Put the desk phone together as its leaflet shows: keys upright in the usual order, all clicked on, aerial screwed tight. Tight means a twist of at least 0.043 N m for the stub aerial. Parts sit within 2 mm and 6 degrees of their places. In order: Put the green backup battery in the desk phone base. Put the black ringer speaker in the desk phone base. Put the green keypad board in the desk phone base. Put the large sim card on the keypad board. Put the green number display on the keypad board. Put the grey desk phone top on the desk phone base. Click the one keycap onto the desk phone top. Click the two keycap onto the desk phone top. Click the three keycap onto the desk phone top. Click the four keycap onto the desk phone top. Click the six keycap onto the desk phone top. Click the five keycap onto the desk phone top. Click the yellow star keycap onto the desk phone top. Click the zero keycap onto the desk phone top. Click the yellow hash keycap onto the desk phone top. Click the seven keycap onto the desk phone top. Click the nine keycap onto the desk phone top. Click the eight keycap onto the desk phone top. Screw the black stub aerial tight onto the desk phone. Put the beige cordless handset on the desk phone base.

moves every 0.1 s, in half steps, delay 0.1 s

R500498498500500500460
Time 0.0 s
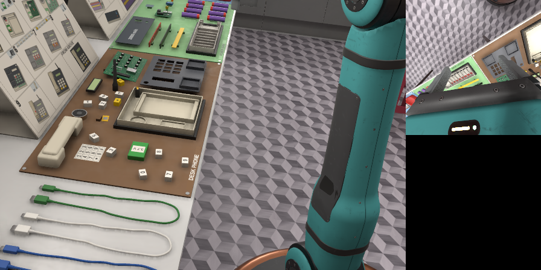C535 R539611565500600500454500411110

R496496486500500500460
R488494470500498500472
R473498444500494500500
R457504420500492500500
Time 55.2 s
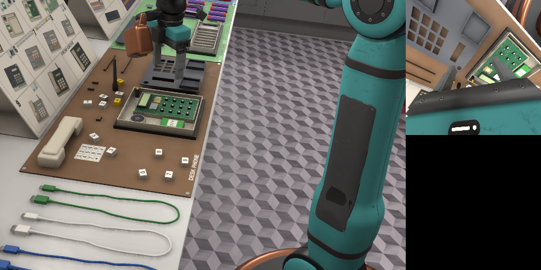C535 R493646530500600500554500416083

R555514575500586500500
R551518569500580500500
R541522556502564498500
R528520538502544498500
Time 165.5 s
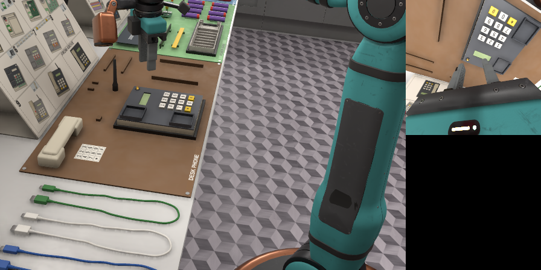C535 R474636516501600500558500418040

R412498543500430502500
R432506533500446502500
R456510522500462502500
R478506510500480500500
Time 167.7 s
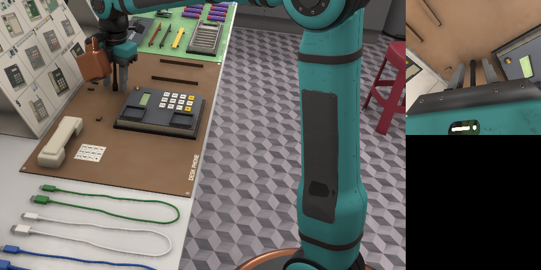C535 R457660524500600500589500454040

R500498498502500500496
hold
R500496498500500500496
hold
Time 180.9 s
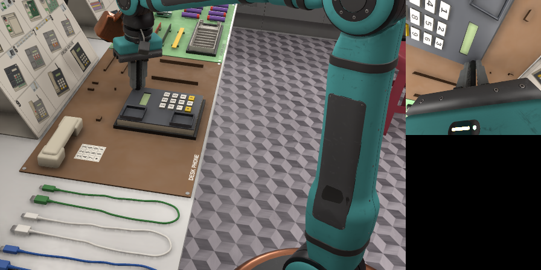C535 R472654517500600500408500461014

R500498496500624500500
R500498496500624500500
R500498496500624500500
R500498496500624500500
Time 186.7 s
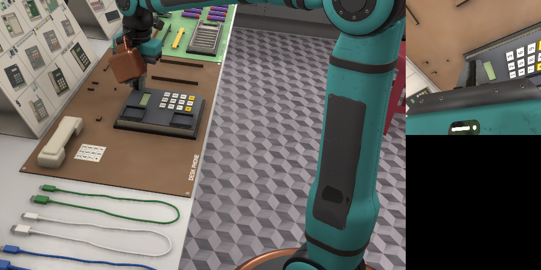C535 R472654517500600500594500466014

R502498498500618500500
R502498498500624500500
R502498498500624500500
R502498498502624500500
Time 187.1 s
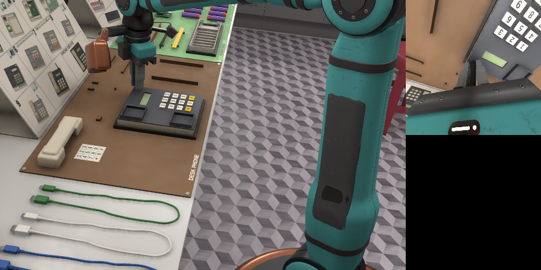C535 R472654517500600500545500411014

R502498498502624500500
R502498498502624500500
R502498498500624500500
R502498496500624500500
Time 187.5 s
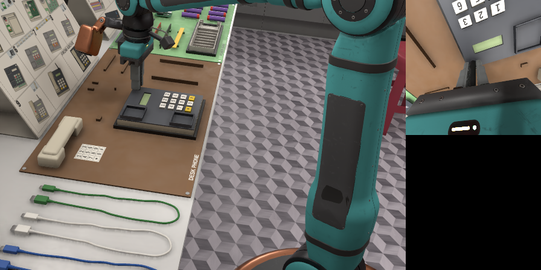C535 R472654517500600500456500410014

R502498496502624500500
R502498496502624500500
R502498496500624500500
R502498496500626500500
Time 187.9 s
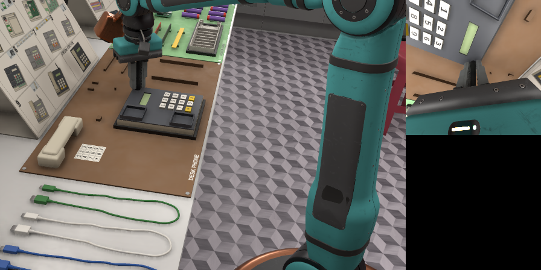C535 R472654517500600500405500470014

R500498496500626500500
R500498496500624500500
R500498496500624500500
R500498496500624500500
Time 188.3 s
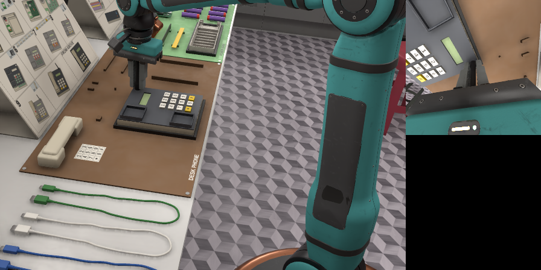C535 R472654517500600500409500541014

R500498496500624500500
R500498496500624500500
R500498496500624500500
R500498496498624500500
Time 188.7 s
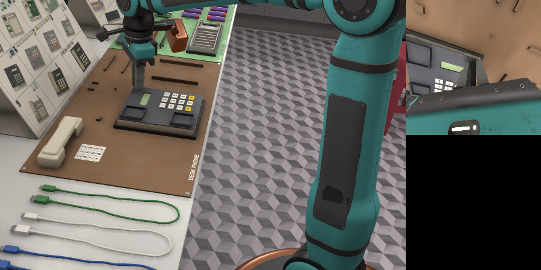C535 R473654517500600501477499597014

R500498496498624500500
R500498496500612500500
R500498496500570500500
hold
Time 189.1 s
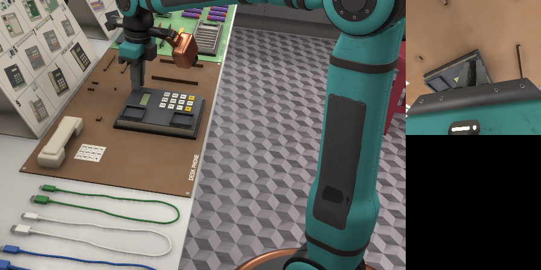C535 R473654517500600501542499591014

R500498498
R500498498500500502500
hold
hold
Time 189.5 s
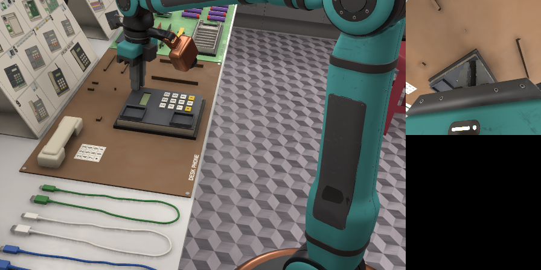C535 R473654517500600500547500588014

R500498498500500500510
R500498498500500500509
hold
hold
R500498498500486500500
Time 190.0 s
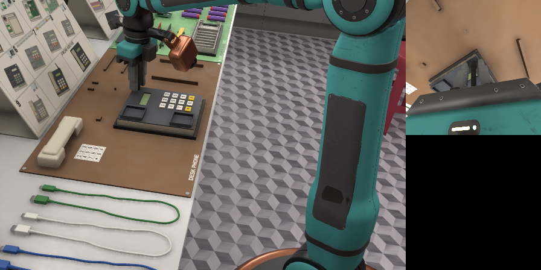C535 R472654517500600500547500588023

R500498498500446500500
R500498498500404500500
R502498498500382500500
R502498498500376500500
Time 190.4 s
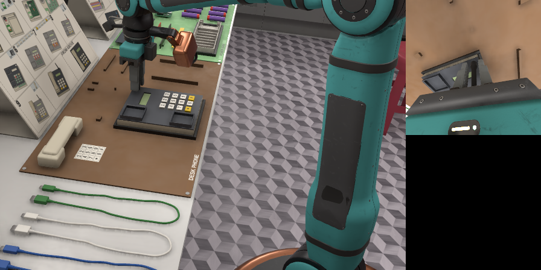C535 R472654517500600500518500598023

R502498498500376500500
R500498498500374500500
R500498498502374500500
R502498498502376502500
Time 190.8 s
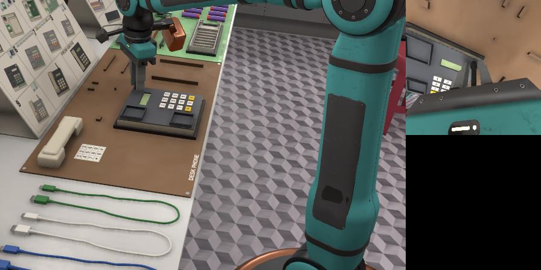C535 R472654517500600500441501581023

R502498498500376502500
R502498500500376500500
R500498500500376500500
R500498498500376500500
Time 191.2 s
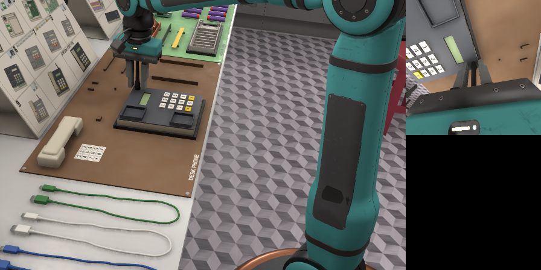C535 R472654517500600500401500512023

R502498498500376502500
R502498498500376502500
R502498498500376500500
R502498498500376500500
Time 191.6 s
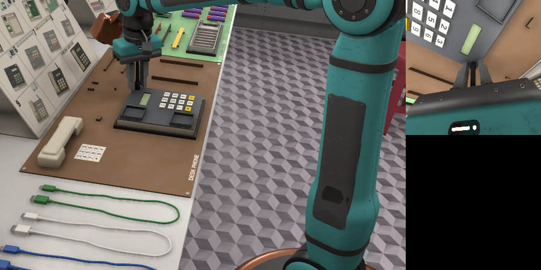C535 R472654517500600500430500428023

R500498498500374500500
R502498500500374500500
R500498500500376500500
R502498498498376500500
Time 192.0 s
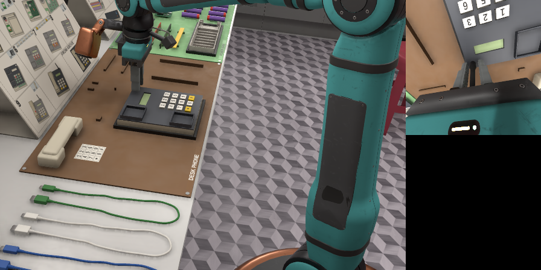C535 R472654517500600501506501400023

R502498498498376500500
R502498498500376500500
R500498498500376500500
R500498498500390500500
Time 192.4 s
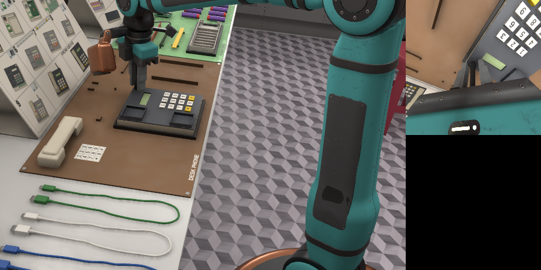C535 R472654517500600501576501436023

R500498500500430498500
R502498500500470498500
hold
hold
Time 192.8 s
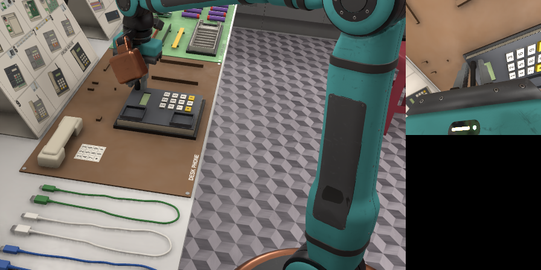C535 R472654517500600500596500472023

R500498498500502500496
hold
R500498498500500500496
hold
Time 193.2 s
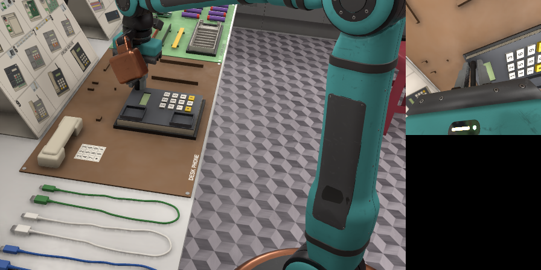C535 R472654517500600500596500472019

R502498498500500500496
hold
R502498498500502500496
R502498498500532500500
R502498498500576500500
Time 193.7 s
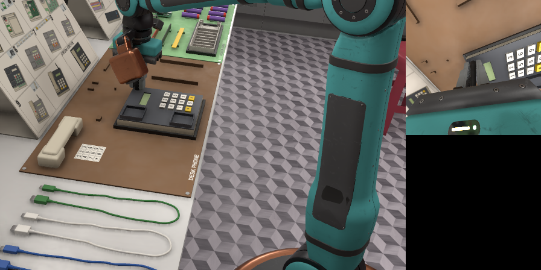C535 R472654517500600500596500472014

R502498498500610500500
R502498498500622502500
R502498498500624502500
R502498498500624500505
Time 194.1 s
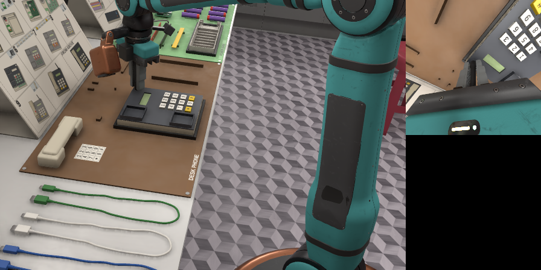C535 R472654517500600500554500416014

R502498498500624500500
R502498498502624500500
R502498498502626500500
R502498498500626500500
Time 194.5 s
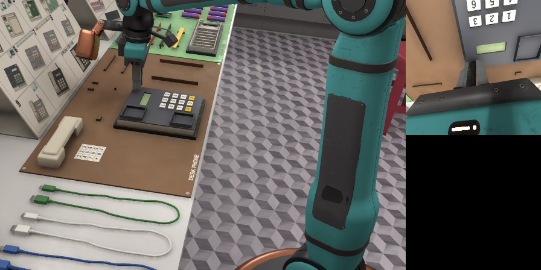C535 R472654517500600500486500401014

R502498496500624500500
R502498496500624500500
R502498496500624500500
R500498496500624500500
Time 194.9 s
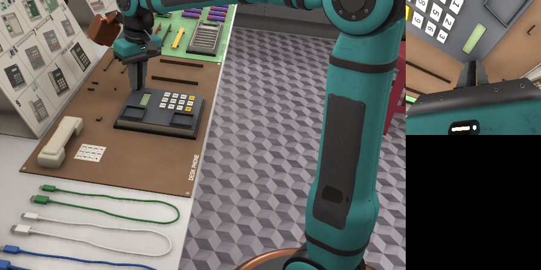C535 R472654517500600500418500443014

R500498496500624498500
R500498496500624500500
R500498496500624500500
R500496496500624500500
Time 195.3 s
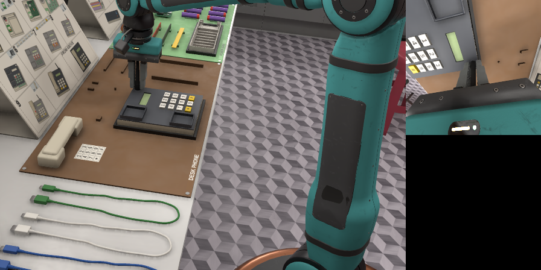C535 R472654517500600500402500521014

R500496496500626500500
R500496496500626500500
R500498496500624500500
R500498496498624500500
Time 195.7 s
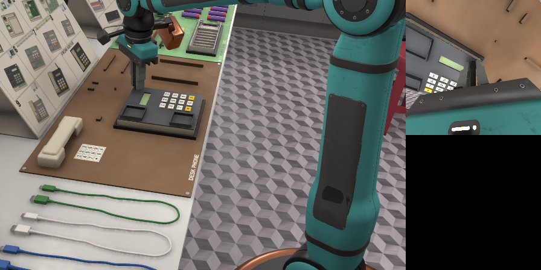C535 R472654517500600501458499591014

R500498496498624500500
R500496496500624500500
R500496496500592500500
R500496498500548500500
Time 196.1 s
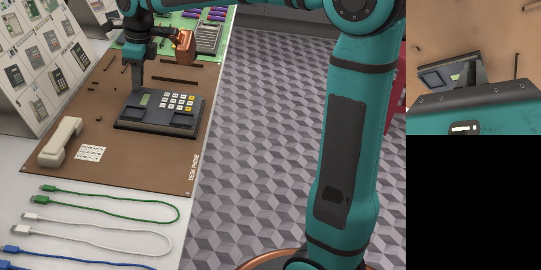C535 R472654517500600501527499596014

R502498496498514500500
hold
hold
R502496496500500500510
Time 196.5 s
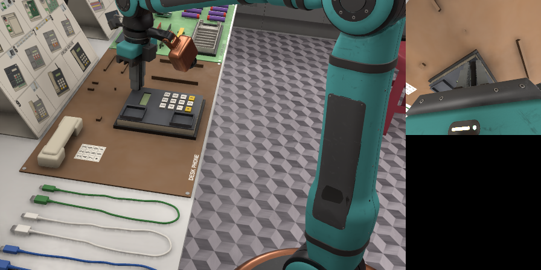C535 R472654517500600500547500588014

hold
hold
hold
R500480498
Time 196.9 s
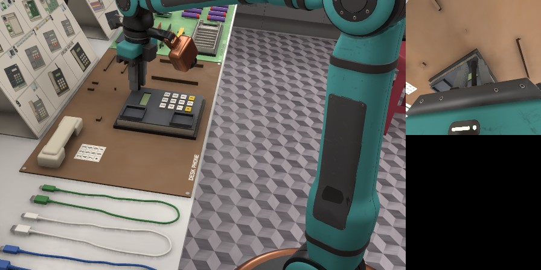C535 R472654517500600500547500588024

R500458498
R500426498
R502402498
R500386494500496500500
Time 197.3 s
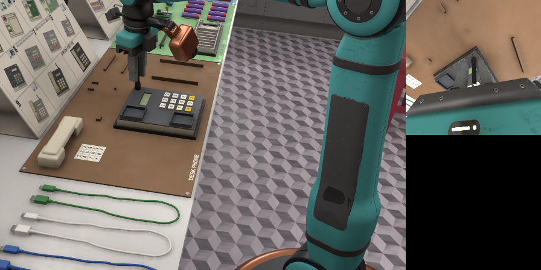C535 R472643517500600500547500588024

R494384488500488500523
R480394468500468500500
R467406446500448500500
R457428426500432500500
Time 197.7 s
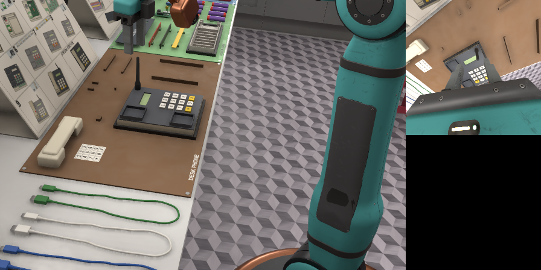C535 R470625513500600500535500594047

R451450417500422500500
R449472415498416500500
R449488415498416500500
R449500415498416500500
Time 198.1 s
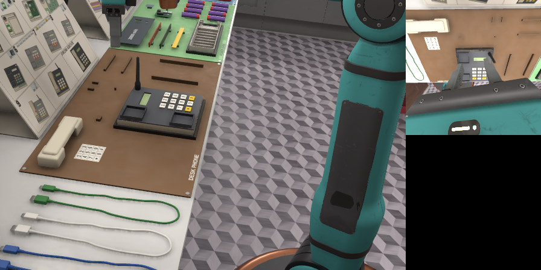C535 R461616498501600500485500599047

R449508413500416502500
R447520413500416502500
R449530413500416502500
R449544415498418500500
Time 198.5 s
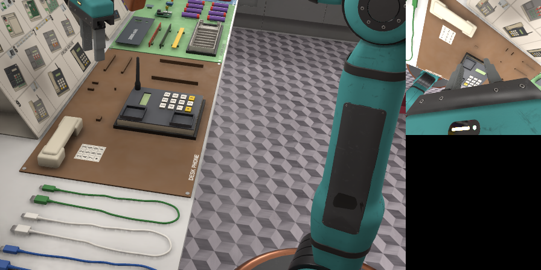C535 R451618482500600501435500576047

R451556417498420500500
R453572423498426502500
R459584430500434502500
R469592446500448502500
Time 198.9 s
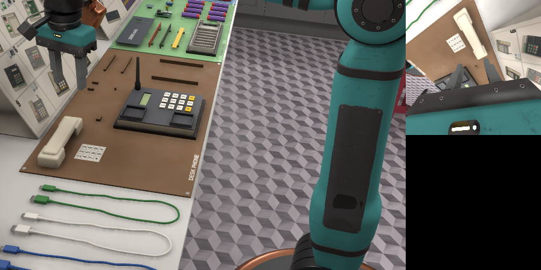C535 R442630467501600500406500534047

R480596462500464502500
R490580480498480502500
R496558492
R500530498500498500500
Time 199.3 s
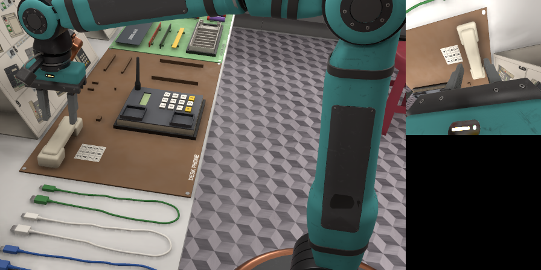C535 R438647460500600500401500512047

R502512500500500500500
hold
hold
hold
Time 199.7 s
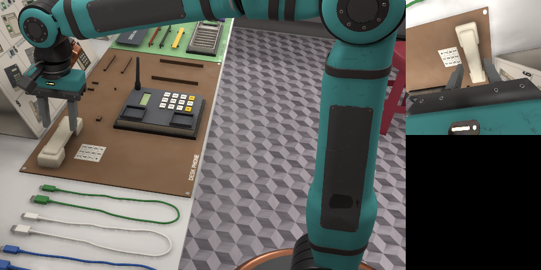C535 R438650460500600500401500512047

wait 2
R500512500
R500528500
R500538500
R502536500
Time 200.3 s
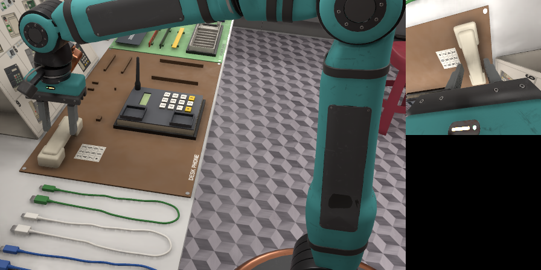C535 R437653460500600500401500512047

R502522500
hold
R502498500
R502498500500500502460
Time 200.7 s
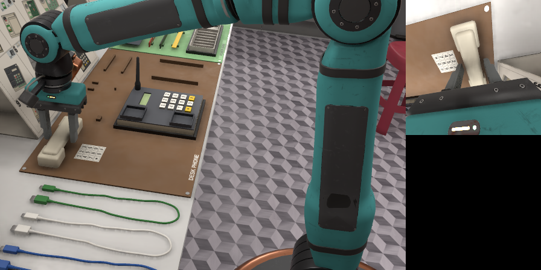C535 R438657460500600500401500512047

R502498500500500502460
R502498500500500500460
R502496500500500500490
R502496500500500500490
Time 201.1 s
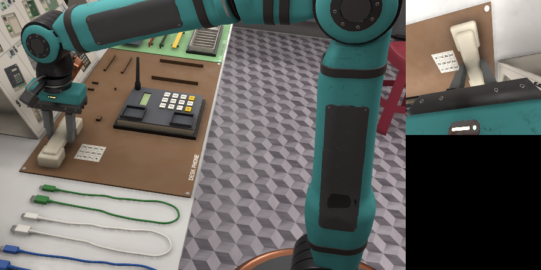C535 R438657460500600500401500512033

R502496500500500500490
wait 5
R506482502500504500500
R512464504500510500500
R534446516500528500500
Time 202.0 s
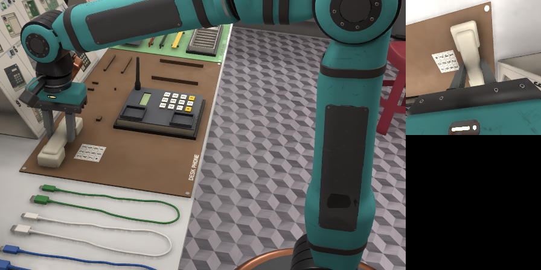C535 R438657460500600500401500512033

R556442525500548500500
R574448537500566500500
R584458541500574500500
R588470543500578500500
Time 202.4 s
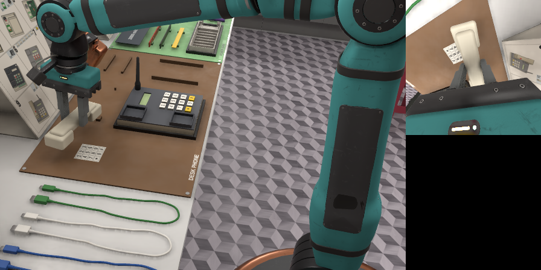C535 R448646465500600500411500545033

R590480543500578498500
R590486543502580498500
R588492543502580498500
R590496543500580498500
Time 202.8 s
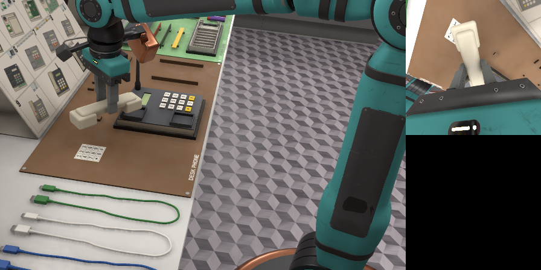C535 R463643473499600500439500579033

R588502543500578498500
R586508541500576498500
R578514537500570498500
R560518529500554500500
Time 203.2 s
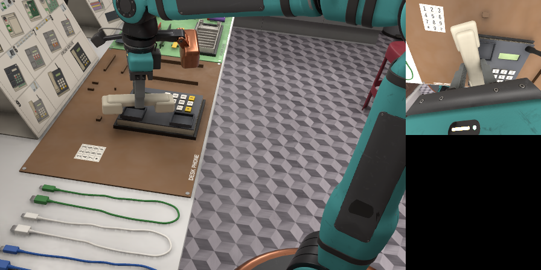C535 R481644482500600500492500600033

R540522520502534500500
R520516510502516498500
hold
R502498500500502500500
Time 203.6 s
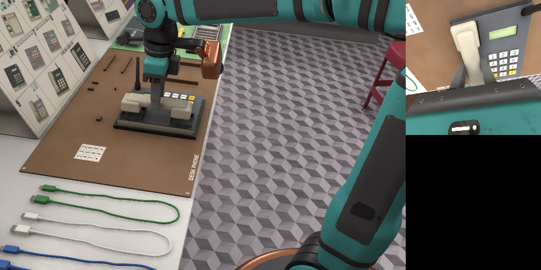C535 R488647485500600500513500599033

R502496498
hold
hold
hold
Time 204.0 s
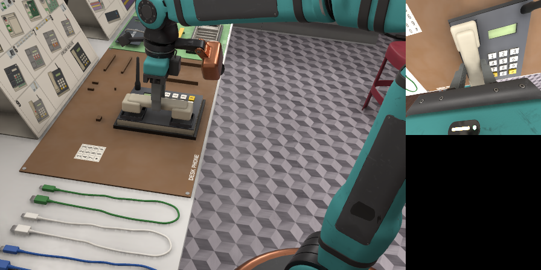C535 R488647485500600500514500599033

R502506500
R502514498
R502520498
R502518498
hold
